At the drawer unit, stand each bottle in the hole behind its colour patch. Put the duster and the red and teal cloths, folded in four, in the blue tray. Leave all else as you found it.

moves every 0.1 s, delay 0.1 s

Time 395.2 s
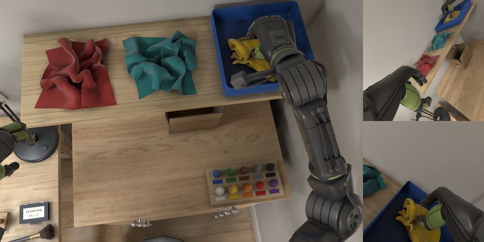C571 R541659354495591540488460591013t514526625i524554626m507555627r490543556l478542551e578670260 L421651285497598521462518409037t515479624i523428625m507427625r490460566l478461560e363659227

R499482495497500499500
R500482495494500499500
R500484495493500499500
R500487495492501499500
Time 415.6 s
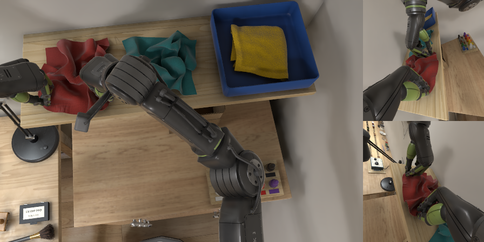C571 R456666323500600501425500566000t514536625i524549625m506550626r490540566l478539559e527662277 L422666319500600500418500443000t515458625i524451625m506452626r490460565l479461559e389656245

Rr500500497 L500503500r500500497l501500497
R500503499r500500497l501501498 Lr500500497
Ri501484493m498484490l500500498 Lr500500497l500500498
Rt506535484r500500497l500500498 Lr500500497l500500498
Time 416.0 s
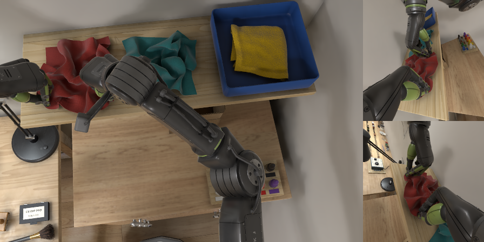C571 R456665323500600500425499566000t513536625i518549625m506549626r490540562l479540555e527662277 L422666319500600500418500443000t515454624i524453625m506453625r490460561l479461555e389656245

Rl500500498 L500503499l500500498
Rr500500497l500501498 Lr500499497l500499498
Rl500501498 L500504499l500499498
Rr500501498l500501498
Lr500499499l500499499
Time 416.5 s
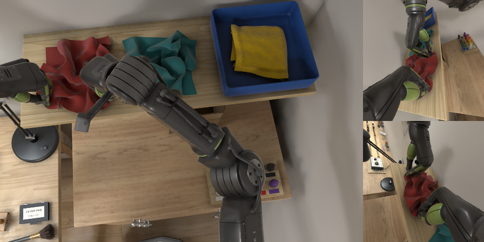C571 R456665323500600501425499566000t514537625i520549625m506549626r491540558l479541552e527662277 L422666319500600500418500443000t515454624i524453625m506454625r490459557l479460552e388656245

Rr499501499l500501499 L501503499
R501504499r499501499 Lr499499499l500499499
Lr499499499
Rr500502499
Lr500499499
hold
Lr500499500
hold
R501503500
R501501500 L500501499
R500497499 L500497499
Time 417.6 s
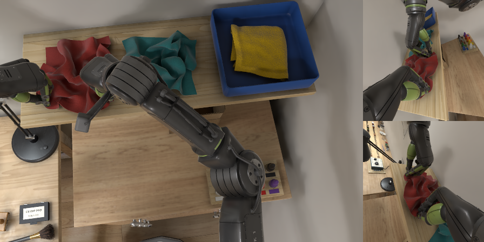C571 R456665323500600501425499566000t514537625i520549625m506549626r490543556l478542551e528662277 L422666319500600500418500443000t515454624i524453625m506454625r490457556l478458551e389656245

R501491498 L501491499
R501485497 L501485497
R501483495 L501483494
R501484494 L501485493
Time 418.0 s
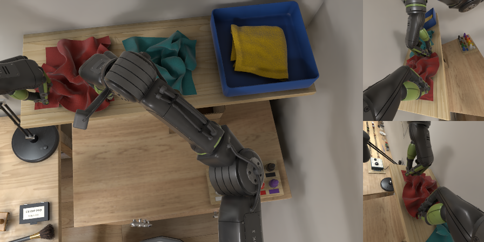C571 R456663323500600500425500566000t514537625i520549625m506549626r490543556l478542551e527659277 L421663320500600499418500443000t515454624i524452625m506454625r490457556l478458551e390653246

R501489495 L501489495t500502500i500499500m501498500
R500493497 L501493497t500503500i500497501m500496501r500502504l501501504
L501497498m500496500r500502506l501502506
R501498499 Lm500498500r500502507l501502506
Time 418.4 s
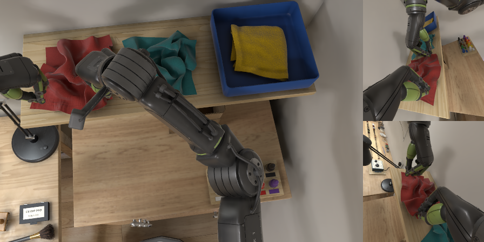C571 R456658322500600500425500566000t514537625i520549625m506549626r490543556l478542551e526656277 L422658318500600500418500443000t515457625i524451625m506452625r490457557l478459552e391650245

Lt500493498i499503499m500502499r500501503l500501502
Lt500494498i499503499m500502499r500499498l500499498
Lt500498499i499500499m500499500r500499498l500499498
Lt500499499r500500501l500500501
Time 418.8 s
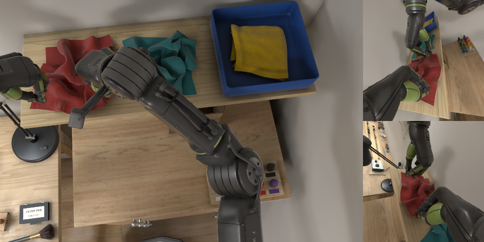C571 R456657322500600500425500566000t514537625i520549625m506549626r490543556l478542551e526656277 L422658318500600499418500443000t515456624i524450626m506451625r490459562l479460556e391650245

hold
R500500499
Lt501497499i501499500
hold
